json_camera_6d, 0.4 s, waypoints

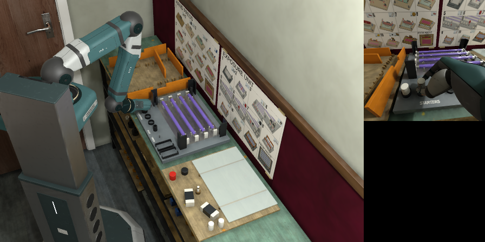R -177 -72 2040, -1 8 100, 100 -1 1, 7, tips 15 32 124, 15 63 126, 7 45 62. Base. Camera 2225, 0 -73 -68
{"arm": {"position": [-0.177, -0.072, 2.040], "rotation": [-0.011, -0.996, 0.084, 1.000, -0.010, 0.007], "gripper": 0.007, "thumb": [0.015, 0.032, 0.124], "index": [0.015, 0.063, 0.126], "middle": [0.007, 0.045, 0.062]}, "base": [0.000, 0.000, 0.000]}

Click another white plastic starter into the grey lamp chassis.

{"arm": {"position": [-0.179, -0.068, 2.045], "rotation": [-0.029, -0.996, 0.084, 1.000, -0.029, 0.002], "gripper": 0.000, "thumb": [0.016, 0.041, 0.122], "index": [0.017, 0.054, 0.123], "middle": [0.007, 0.045, 0.062]}, "base": [0.000, 0.000, 0.000]}
